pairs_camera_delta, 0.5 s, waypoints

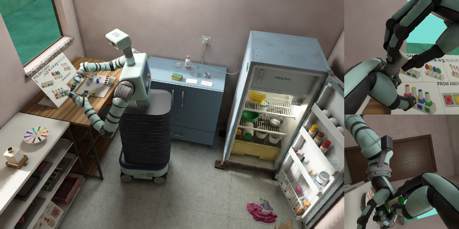R -740 -195 1880, -54 84 6, 18 18 -97, 11, tips 13 27 104, 20 51 105, 4 51 105. L -782 -172 1931, -36 -23 91, 84 34 42, 2, tips 12 -15 104, 17 -30 60, 5 -29 58. Base. Camera 2125, 3 -74 -67

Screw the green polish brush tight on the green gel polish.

R: position x=+0 y=+0 z=+0 rotation rx=+15.9 ry=-24.2 rz=-1.5 grip=+14 thumb thumb_x=+0 thumb_y=-8 thumb_z=+0 index index_x=+0 index_y=+8 index_z=+0 middle middle_x=+0 middle_y=+8 middle_z=+0 | L: position x=+0 y=+0 z=+0 rotation rx=+0.0 ry=+0.0 rz=+0.0 grip=+2 thumb thumb_x=+0 thumb_y=-1 thumb_z=+0 index index_x=+0 index_y=-1 index_z=-1 middle middle_x=+0 middle_y=-3 middle_z=-4 | base forward=+0 left=+0 turn_left=+0.0
